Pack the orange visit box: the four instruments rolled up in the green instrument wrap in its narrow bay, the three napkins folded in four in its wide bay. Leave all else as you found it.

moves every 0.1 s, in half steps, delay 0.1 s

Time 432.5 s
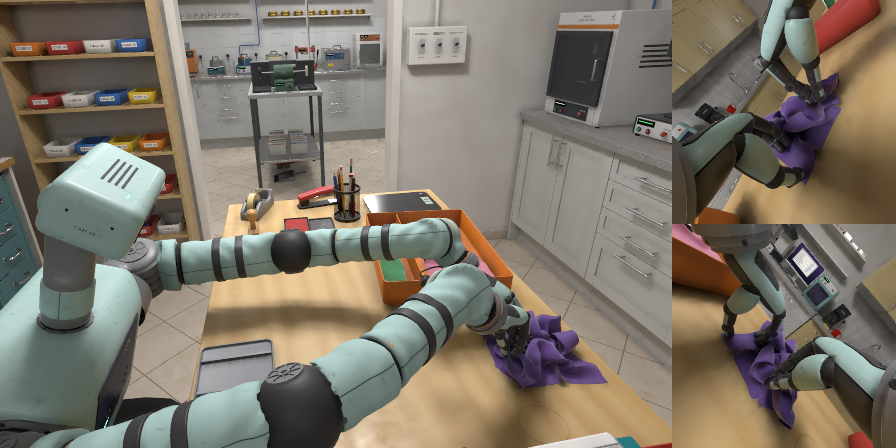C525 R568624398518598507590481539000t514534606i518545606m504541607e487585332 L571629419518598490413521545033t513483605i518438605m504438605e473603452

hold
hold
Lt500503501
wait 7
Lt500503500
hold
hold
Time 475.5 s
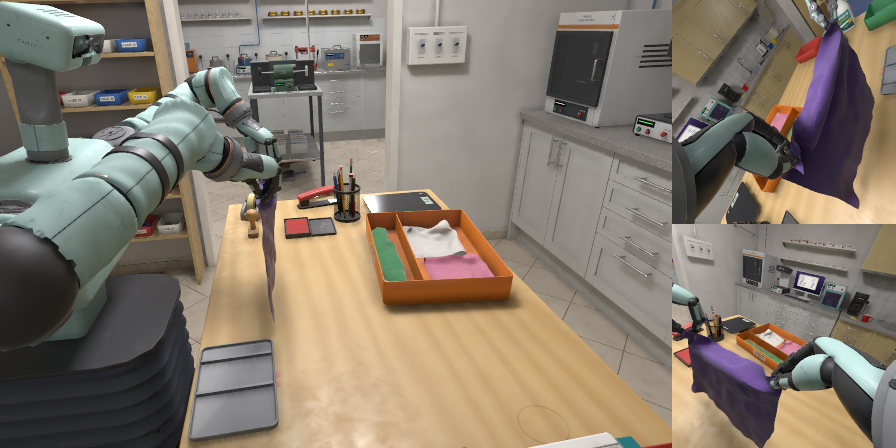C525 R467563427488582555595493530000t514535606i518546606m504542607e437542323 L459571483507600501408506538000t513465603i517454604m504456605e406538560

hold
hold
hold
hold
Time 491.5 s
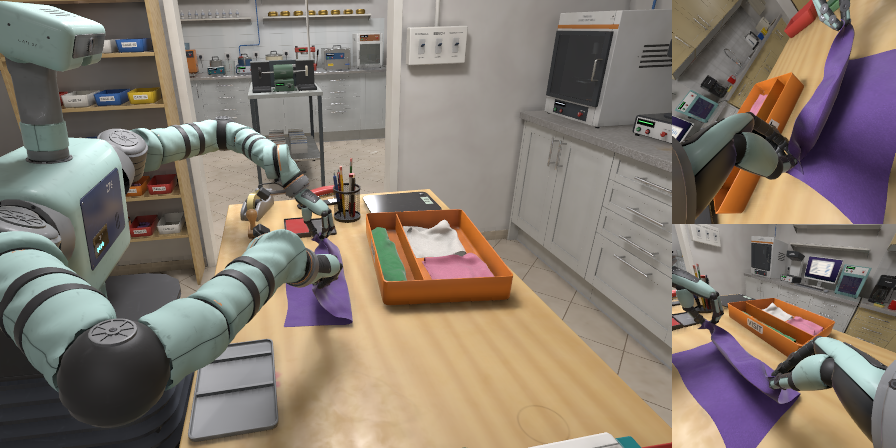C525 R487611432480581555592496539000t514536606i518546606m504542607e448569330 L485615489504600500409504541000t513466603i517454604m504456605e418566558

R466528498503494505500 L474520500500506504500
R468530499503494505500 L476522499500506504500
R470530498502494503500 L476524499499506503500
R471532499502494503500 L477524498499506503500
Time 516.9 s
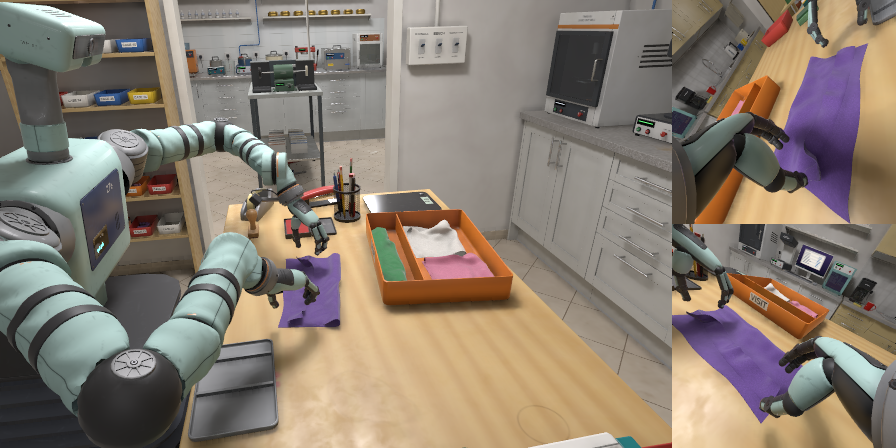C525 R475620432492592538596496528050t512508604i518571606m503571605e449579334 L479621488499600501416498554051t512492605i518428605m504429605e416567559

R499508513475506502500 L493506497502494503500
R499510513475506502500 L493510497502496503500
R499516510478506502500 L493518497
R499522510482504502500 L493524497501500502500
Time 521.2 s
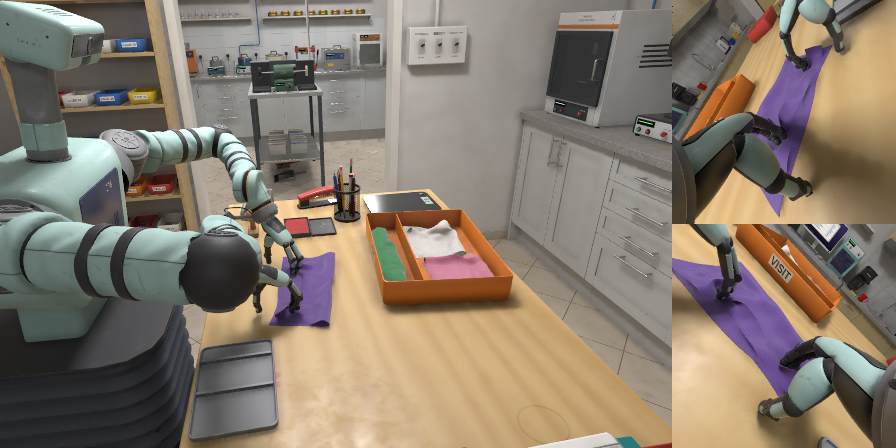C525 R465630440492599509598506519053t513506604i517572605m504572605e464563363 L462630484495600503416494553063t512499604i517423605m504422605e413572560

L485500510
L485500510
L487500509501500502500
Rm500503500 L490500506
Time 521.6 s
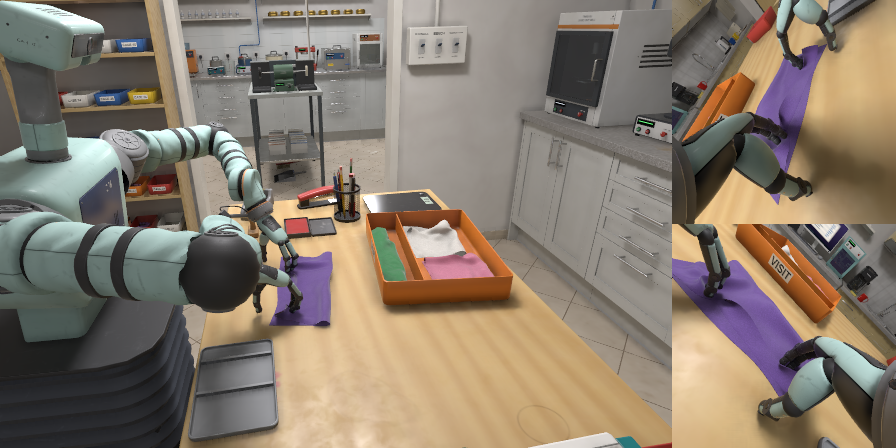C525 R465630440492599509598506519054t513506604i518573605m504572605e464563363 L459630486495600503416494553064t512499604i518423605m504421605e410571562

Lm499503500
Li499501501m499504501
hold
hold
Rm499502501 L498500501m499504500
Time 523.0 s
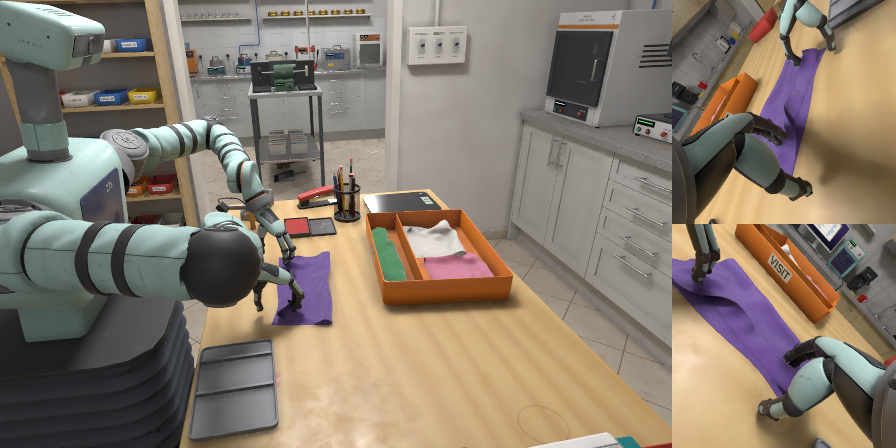C525 R466629440492599507598506519054t513506604i518573605m503574606e465561363 L458626489494600504416493553063t512499604i518423605m503423606e406566564

R499498491498500497500 L493498533
R499496491 L494498528
R498496489496500498500 L496504517
R497496488493500497500 L498512508
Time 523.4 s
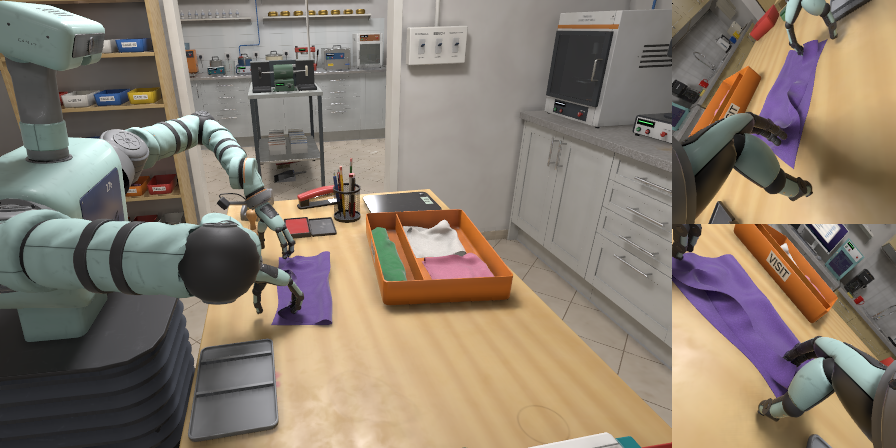C525 R466629438494600505598505519054t513506604i518573605m503573605e464560363 L457626497495600504416493553063t512499604i518423605m503423606e400563567

R496496490492500495500 L499516503
R496496493493500497500 L500516500
R498496497496500498500 L499510498
hold
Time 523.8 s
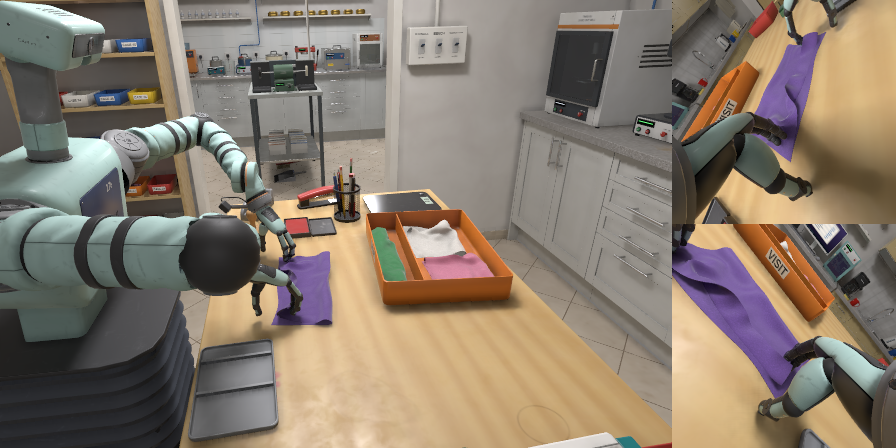C525 R466628436497600500598503519054t513506604i518573605m503573605e465558364 L457630498494600504416493553063t512499604i518423605m503423606e399565567

hold
Rt500505500i500496500m500496500e501494502
R500496500t500510500i500490500m500490500
R500496500502502499500t500512500i500488500m500488500
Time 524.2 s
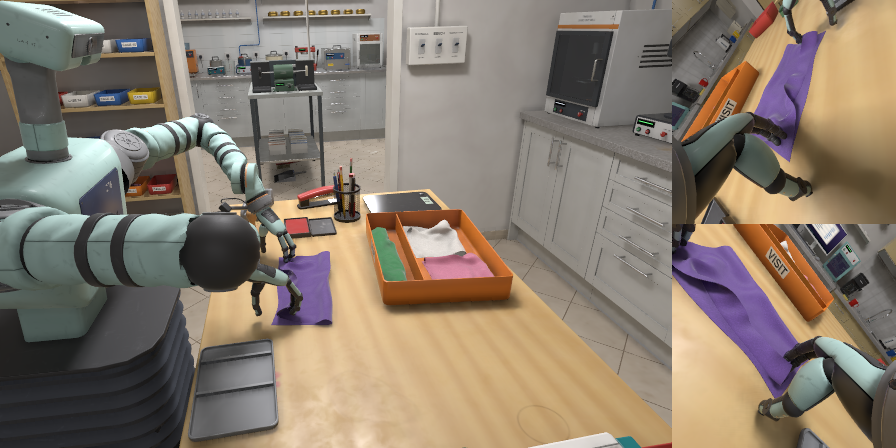C525 R466628436497600499598503519054t513506604i518573605m503573605e465557365 L457630498495600504416494553063t512499604i518423605m503423605e399565567

R503494501501504497500t500511500i500488500m500488500 L497500499
R503494501501504497500t500510500i500487500m500488500e500490512
R501494502501504497500t500510500i500494500m500492500
R501494502501504497500t500506500i500494500m500495500
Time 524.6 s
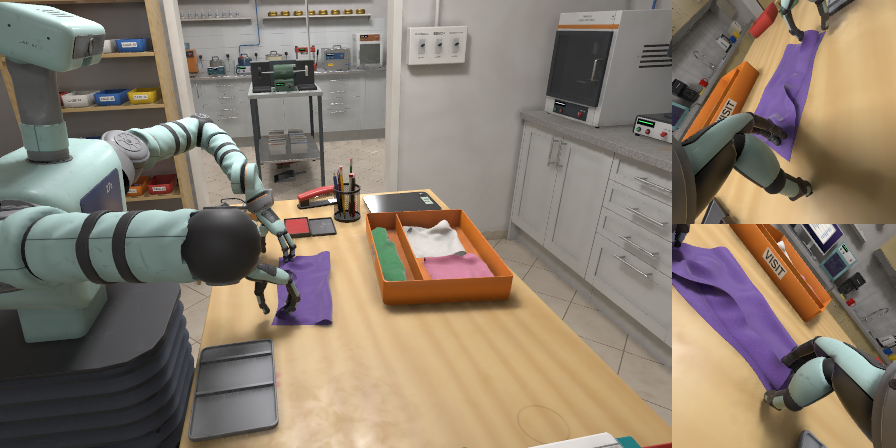C525 R467628436499600500599501517024t513520605i518557606m503557605e465555366 L457630498495600503416494553063t512499604i518423605m503423605e399565567

R503496501m500497500 Lm501499500
R503496501501502497500m500499500
Rt500506498i499495498m500497499
R499496498500502500500t500501500i500498500m500499500
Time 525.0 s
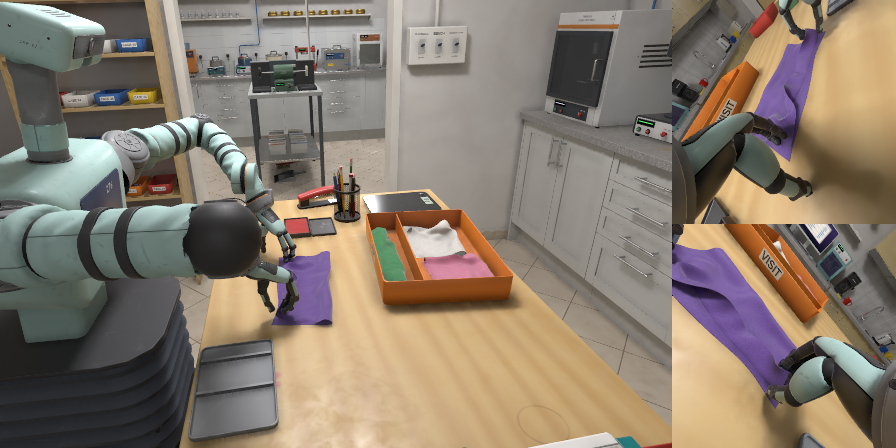C525 R467627437500600500599500515013t513526605i518552606m503552605e465555368 L457630498495600503416494553063t512499604i518423605m504423605e399565567

Rt500505499i500496499m500498499 Lm500499501
Rt501508498i500494498m501497499
R499498498t500499500i500502500m501500500
Rm500501501
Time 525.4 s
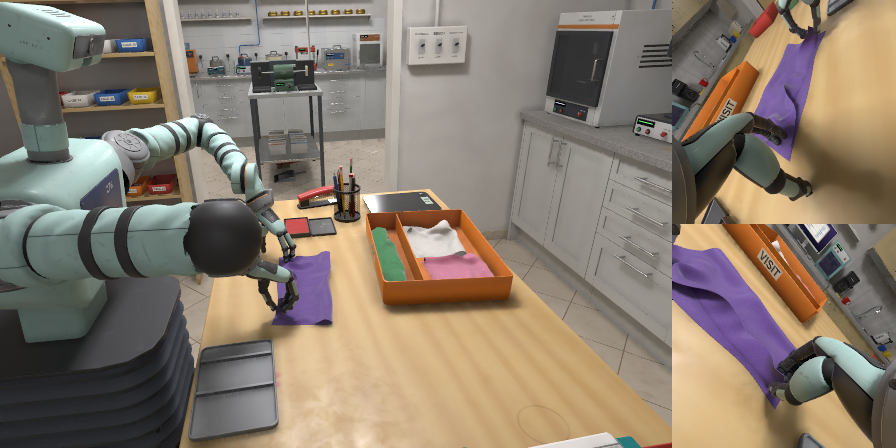C525 R468627437500600500599500513006t513530604i518548605m503550605e465555368 L457630498495600503416494553063t512499604i518423605m504423605e399565568

Rt500496502i500503502m500500501
Rt500502501i500497501m500496501
Ri500495500m500495500
Rt500506500i500493500m500494500
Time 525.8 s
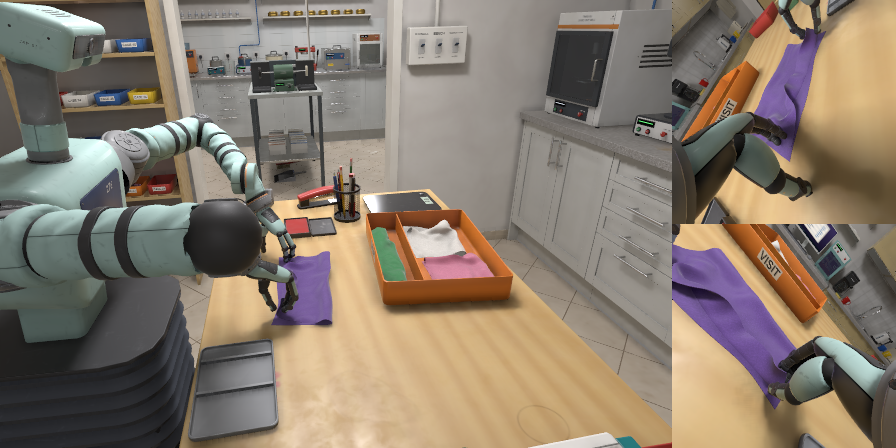C525 R468627437500600500599500513007t513529605i518549606m504549606e465555368 L457630498495600503416494553063t512499604i518423605m504423605e399565568

Rt500505500i500494499m500494499
Rt500505500i500494499m500494500
Rt500507499i500494498m500494499
Rt500506498i499496499m500498499
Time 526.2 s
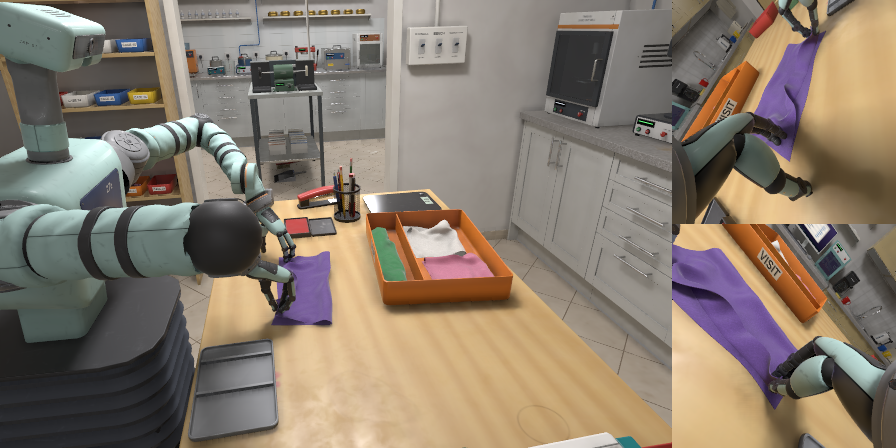C525 R468627437500600500599500513000t513532606i518544606m504543606e465555368 L457630498495600503416494553063t512499604i518423605m504423605e399565568

Rt500512496i499492497m500497497
Rt501516494i498490496m500495497 Lm500498500
hold
hold
Ri499490496
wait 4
Lm499499501
hold
hold
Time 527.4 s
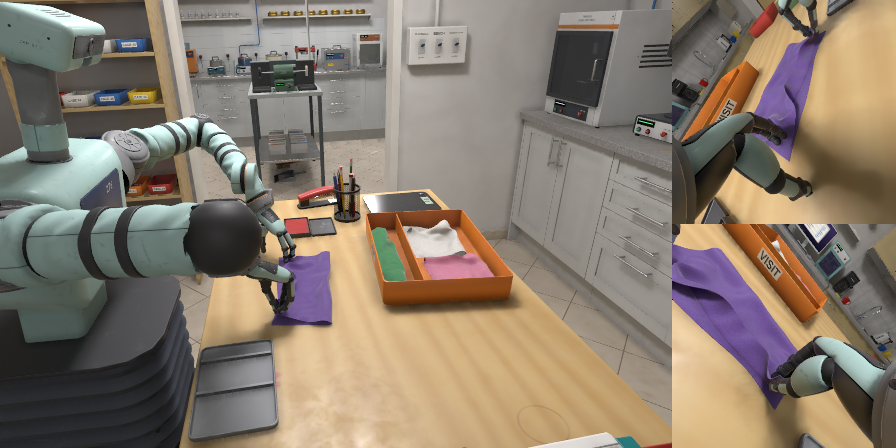C525 R468627437500600500599500513000t512533605i517543606m503540605e465555368 L457630498495600503416494553063t512499604i518423605m503423605e399565568

hold
hold
Lm500498501
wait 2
R498494497502498499500e498494497 Lm501498500
R498490494e497488492
R499486491504498500500e496486486
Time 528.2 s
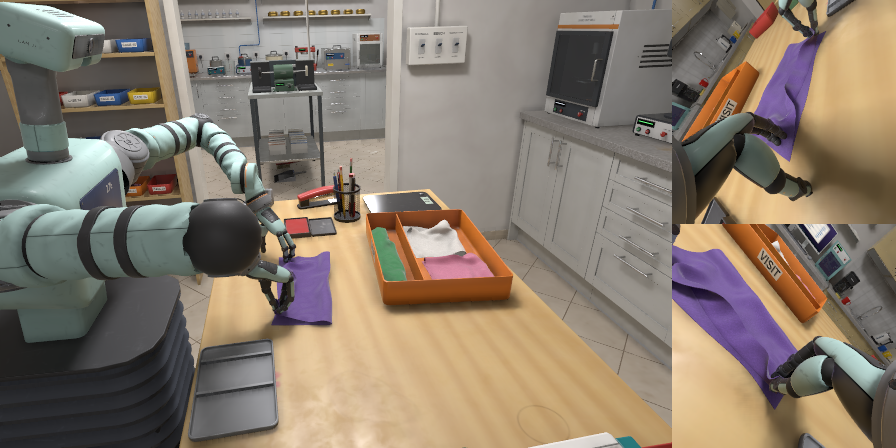C525 R468627437501600501599499514000t512533605i517543606m503540605e465554368 L457630498495600503416494553063t512499604i518423605m503423606e399565567

R498484489506496498500e494488480
R498482489508496497500e493486478
R499484487508496497500e493480481
R499490487506496498500e492474488
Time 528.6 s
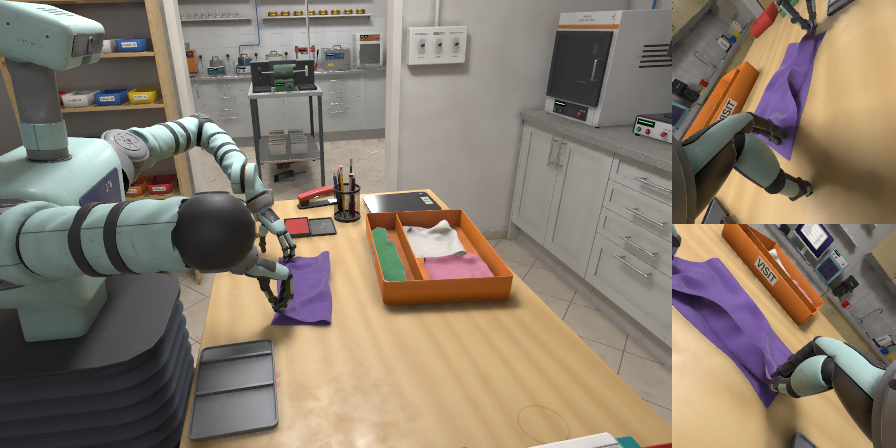C525 R468624435502600505599498516000t512533605i517543606m503540605e464551364 L457630498495600503416494553063t512499604i518423605m504423605e399565567

R497492488507496500500e490464492 Lm500499500
R495494492509494499500e485428521 Le505500497
R492498488509494499500e476392551
R494496487e472400560
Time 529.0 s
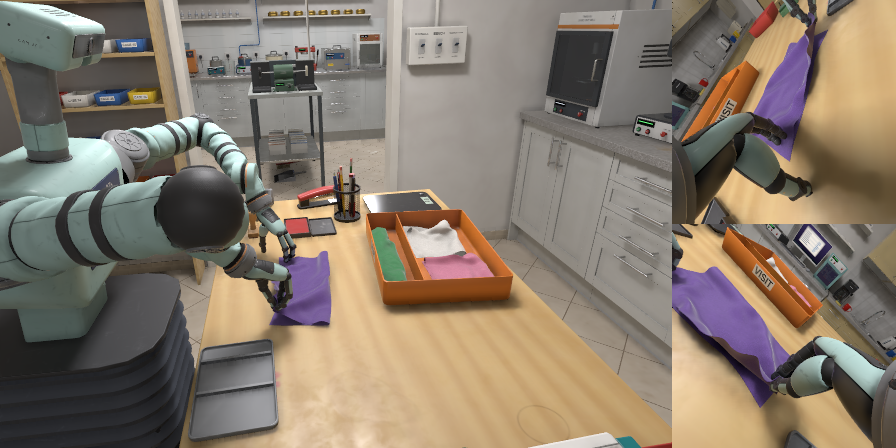C525 R467623434503599511598495520000t512533605i517543606m503540605e462540364 L457630498495600504416494553063t512499604i518423605m504423605e399565567

R499494491e475428557
R501496494e485462536 Lm500499501
R500498496e494488513
Re499498503
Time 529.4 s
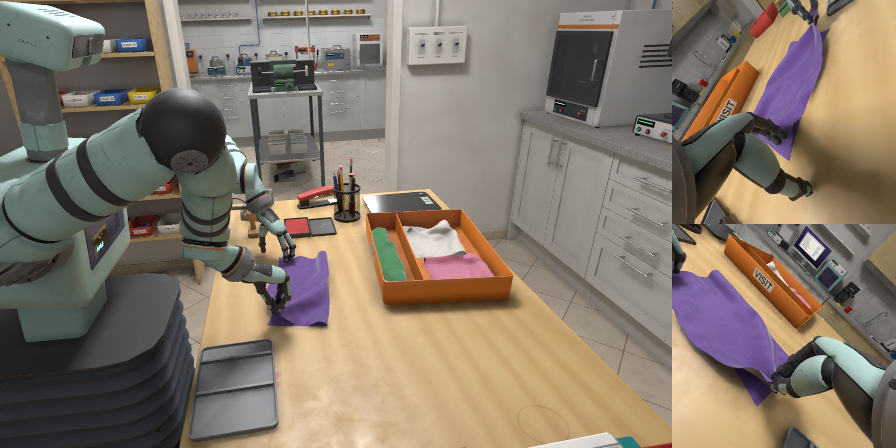C525 R467623432502599513598495521000t512533605i517543606m503540605e457524375 L457630498495600503416494553064t512499604i518423605m504422605e399565567

hold
hold
hold
hold
R504494500
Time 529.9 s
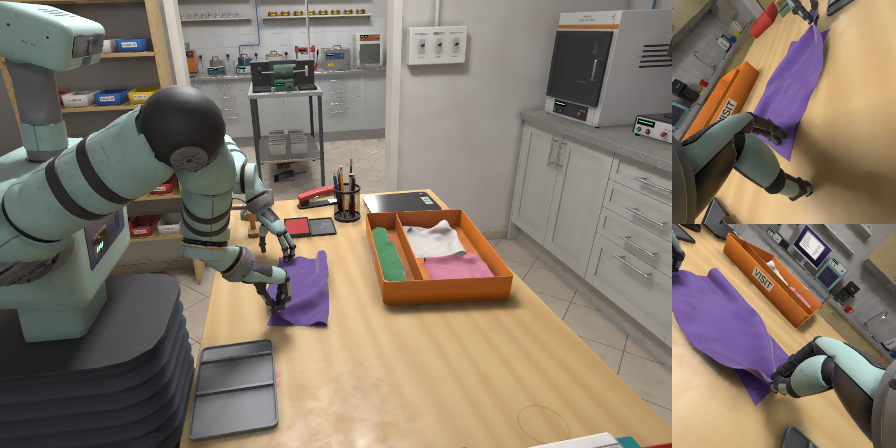C525 R467623432502599513598495521000t512533605i517543606m503540605e456524375 L457630498495600503416494553063t512499604i518423605m503423605e399565567

R509490499498502501500
R514488500496502505500
R520486501496502505500
R522490500495504503500
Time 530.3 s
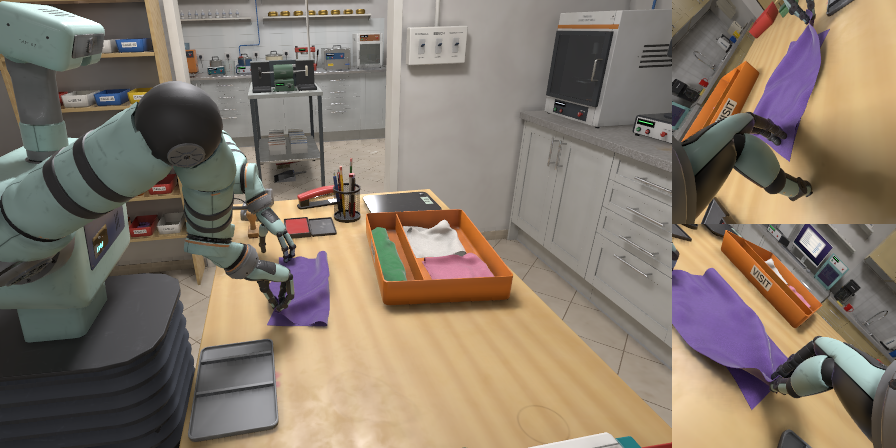C525 R468622432501599512598496520000t512533605i517543606m503540605e456523375 L457630498495600503416494553063t512499604i518423605m503423605e399565567

R522494498495504503500
R523500499
R521504499497502499500
R517506496
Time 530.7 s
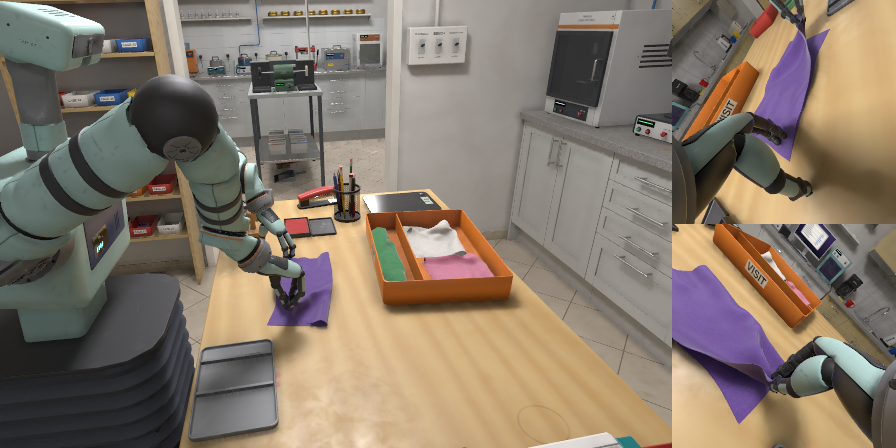C525 R474621432498600508598500518000t512533605i517543606m503540605e455521375 L457630498495600503416494553063t512499604i518423605m504423605e399565567

R512504497 Lm499499500
hold
R502498499
hold
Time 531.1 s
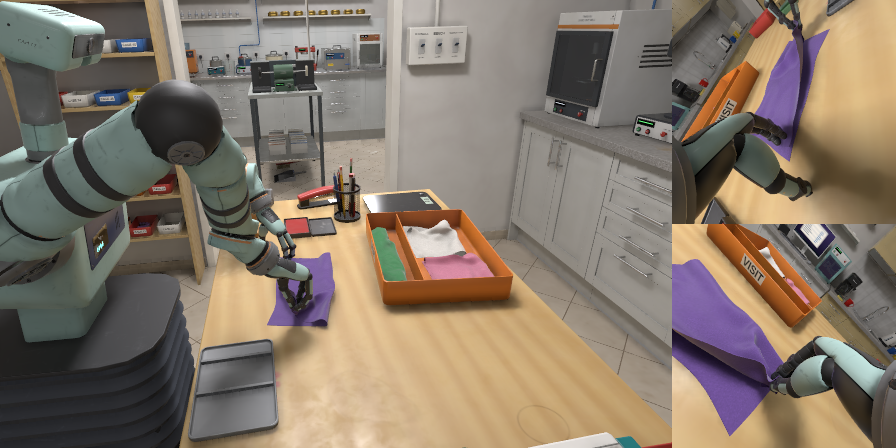C525 R477622432499600507598500517000t512533605i517543606m503540605e456523375 L457630498495600503416494553063t512499604i518423605m503423605e399565567

Lm500499501
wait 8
Lm500499500
hold
R496500498
R493504497
R490508495499500498500
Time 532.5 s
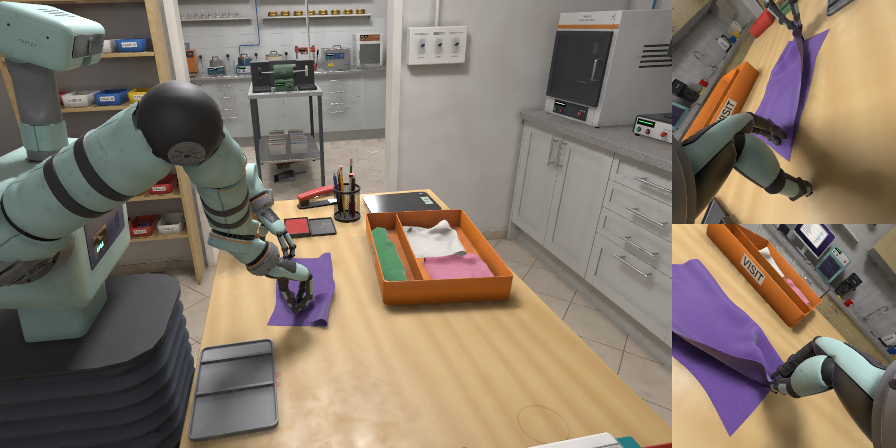C525 R477622432499600507599500517000t512533605i517543606m503540605e456523375 L457630498495600503416494553063t512499604i518423605m503423605e399565567

R487510494497500499500 Lm501500501
R484510494
R484510494
R484512494497502499500
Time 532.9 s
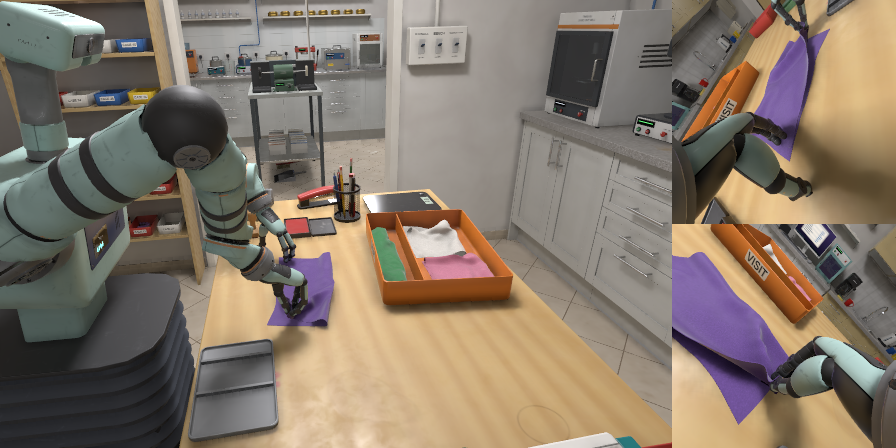C525 R474625431499600506598500517000t512533605i517543606m503540605e457524377 L457630498495600503416494553063t512499604i518423605m504423605e399565567

R485512495
R483510496 Lm500499500
R483510496
R487508494497500499500
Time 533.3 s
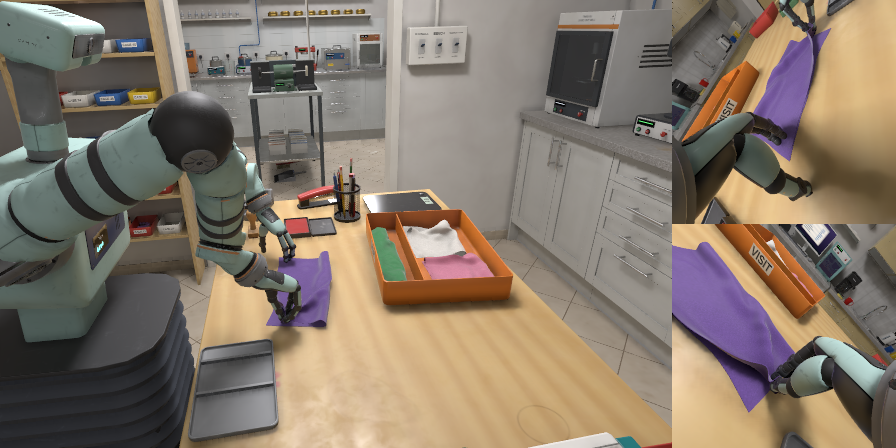C525 R471628430500600505599500517000t512533605i517543606m503540605e458526379 L457630498495600503416494553063t512499604i518423605m504423605e399565567

R490506495
R493502497
R496500498 Lm499500501
Re499498506
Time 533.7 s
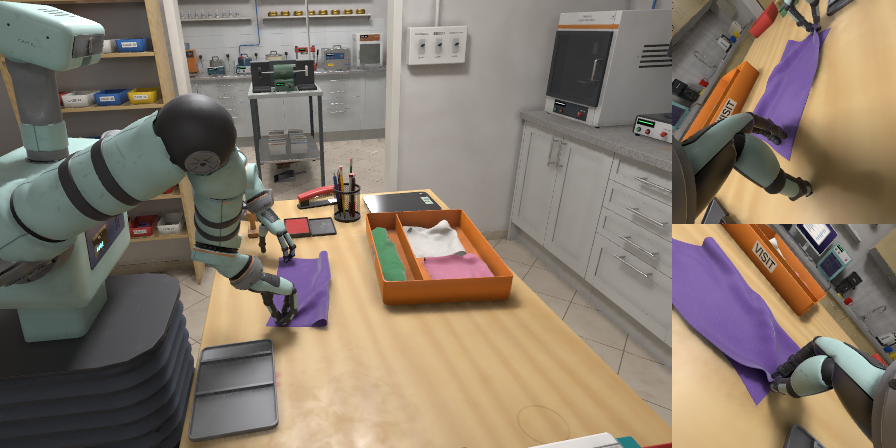C525 R469629430500600503599500517000t512533605i517543606m503540605e458527380 L457630498495600503416494553063t512499604i518423605m504422605e399565567

hold
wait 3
Rt501511496i500494498m501499499
Rt501500499i500504500m501508500
Rt500490499i500515501m501514500
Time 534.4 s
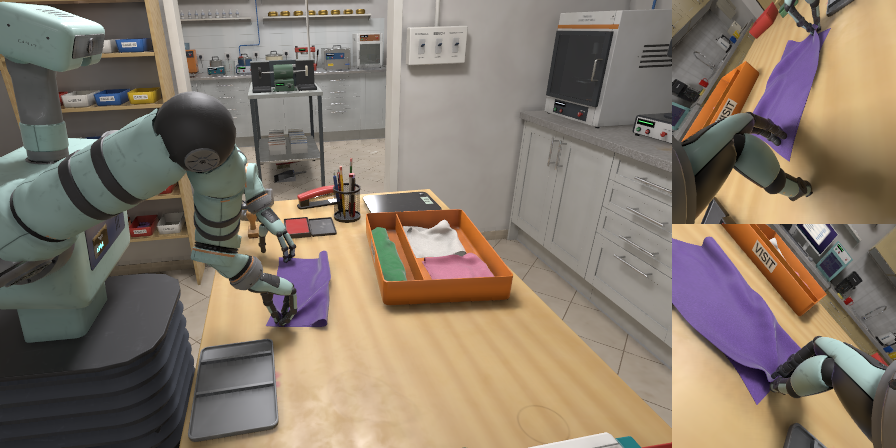C525 R469629430500600504599500516000t513533605i518543606m503541605e458527381 L457630498495600503416494553063t512499604i518423605m503423605e399565567

Rt500487499i500513499m500514499
Ri500515498m500512500 Lm500499500
Ri500507499
Rt500498500i500503500
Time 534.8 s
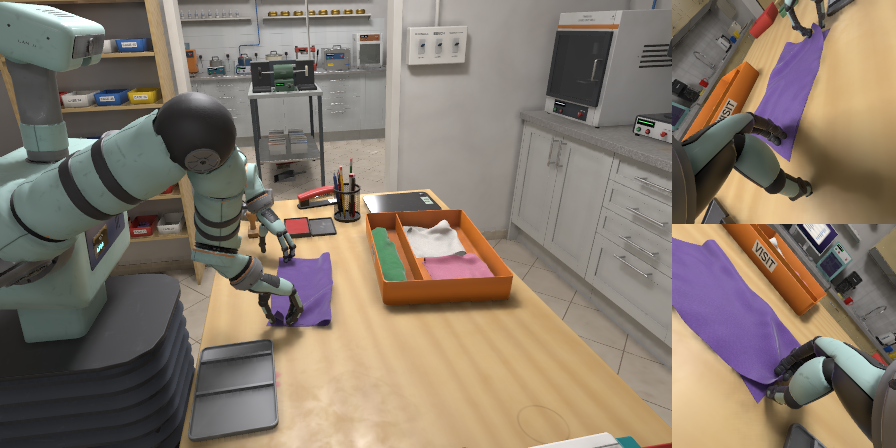C525 R469629430500600503599500516021t512522604i518556605m503556605e458527381 L457630498495600503416494553063t512499604i518423605m503423605e399565567

Rm500501500
Lm501500500
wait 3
R498486497 L499490498m500499501
R495474496 L499482498500502500500
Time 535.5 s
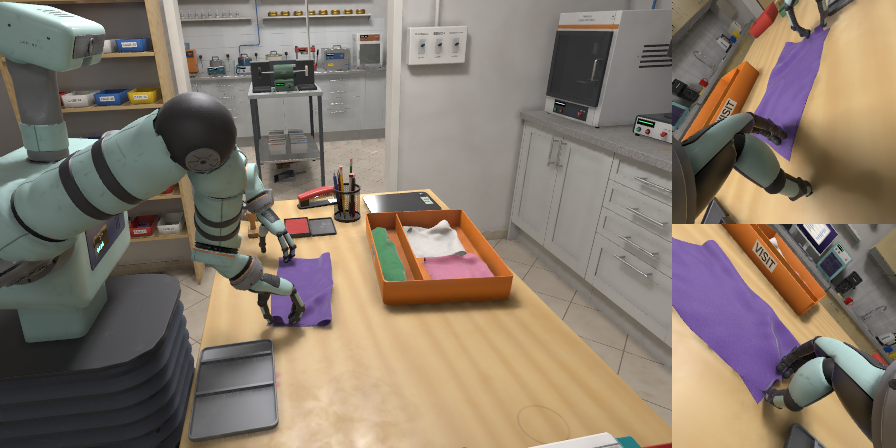C525 R469629430500600503599500516026t513520604i518559605m503559605e458527381 L457630498495600503416494553063t512499604i518423605m504423605e399565567

R495466496502502499500 L500472496499506498500
R496464498503506501500 L501468494498510497500m500501500
R497464499506512501500 L506470491498516497500
R499468503510518501500 L512474485499522498500
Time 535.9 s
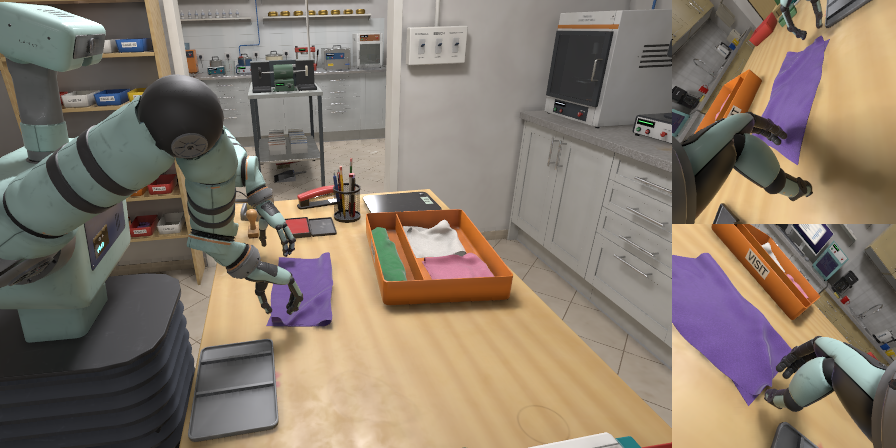C525 R469622430500600505599500513026t513520604i518559605m503559605e455522379 L458625497497600503419496558063t512499604i518423605m504422606e398562568

R502472506510520501500 L519476478499526498500
R503474508509520499500 L527478471499526498500
R503478512509520499500 L531482463499524498500
R502482515510520501500 L535486461499524498500
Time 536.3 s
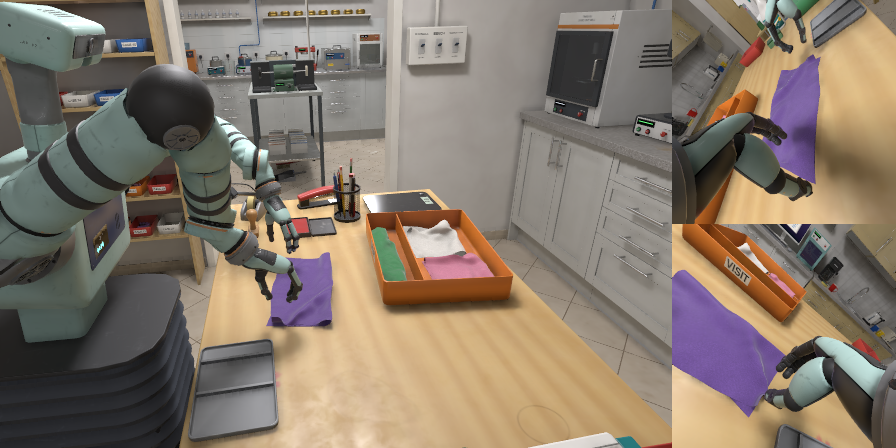C525 R469617432501599511600499500026t513520604i518559605m503559605e453519377 L462620493498600502430497571063t512499604i518423605m504423606e403562566

R501488513507516500500 L531490466499520498500
R502494511506510498500 L523494473499514498500
R499496506504506500500 L511496484
L502498492499502498500
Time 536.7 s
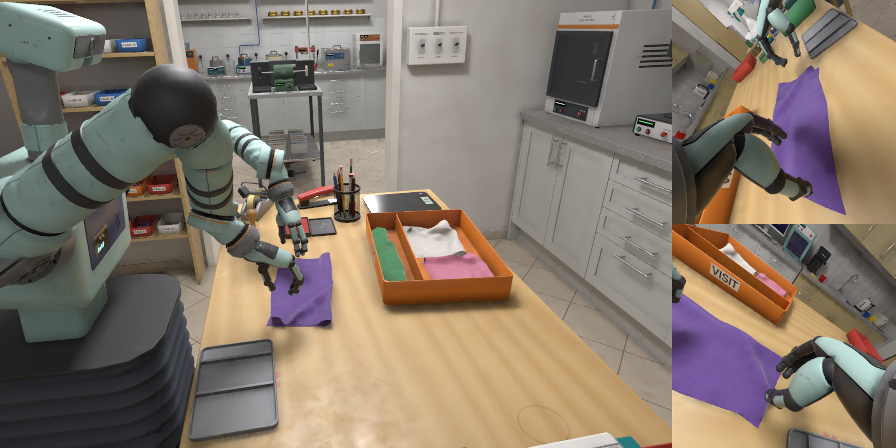C525 R470615435503598517599500488026t513520604i518559605m503559605e453519379 L470619486499600502442498581063t512499604i518423605m504423606e412564562

hold
R499498498 L497496499
R499498498t500497500i500503500m500503500 L499496498
R497496502502506499500t500491500i500509500m500508500 L505498492500504500500
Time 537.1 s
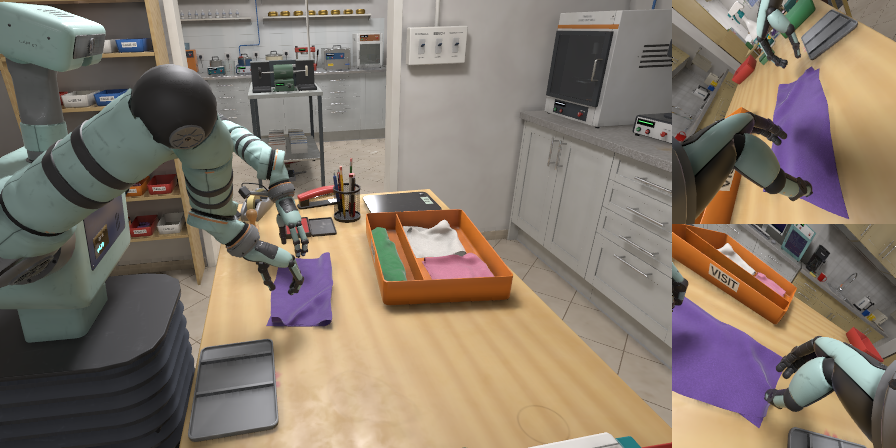C525 R470614435502598518599500487026t513520604i518559605m503559605e454519379 L470619486500600501442499581063t512499604i518423605m504423606e412565561

R493494507503512498500t500486500i500514500m500513500 L509498485500508500500
R488494515505520497500m500511500 L514498477500512500500
R486492519507526496500 L519498471500516500500
R484492520510528496500 L521498470499518498500
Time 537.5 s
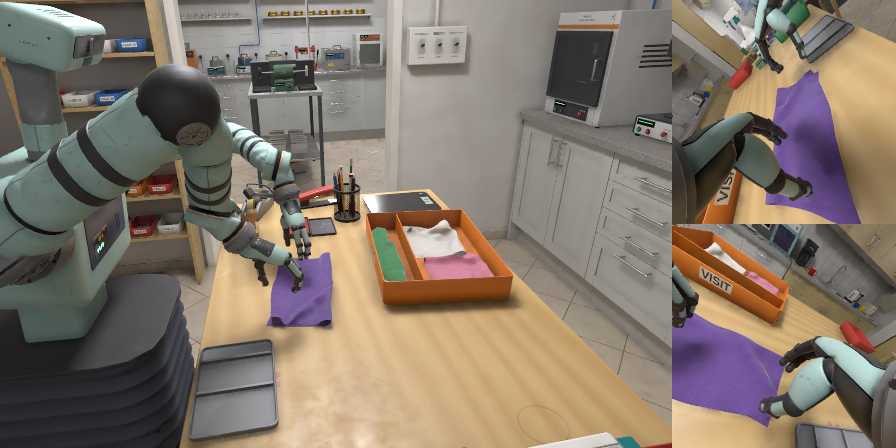C525 R469614438506598520597499475052t512507604i518572605m503572605e454519383 L473619482499600501448498585063t512499604i518423605m504423606e416566559

R484492520510528496500 L519498471499520498500
R485494517507530496500 L518498472499520498500
R486494516507528496500 L518498472499518498500
R486494516508528495500 L516498473499518498500
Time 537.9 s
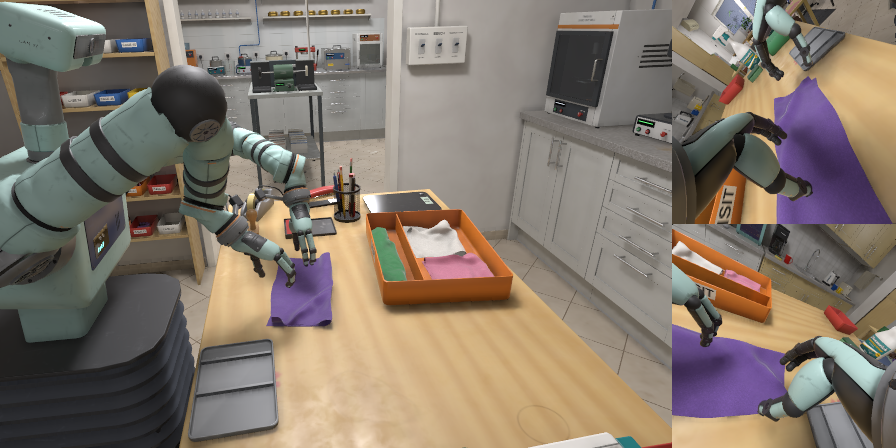C525 R466613442514596523589498455055t512506604i518573605m503573605e453520392 L477619476500600500461500592063t512499604i518423605m504423606e422569554

R485496514510528496500 L514500474499518498500
R485496514508528497500 L514500477500518500500
R487496513507528496500 L512500478500518500500
R489496512508528495500 L510500479499518498500
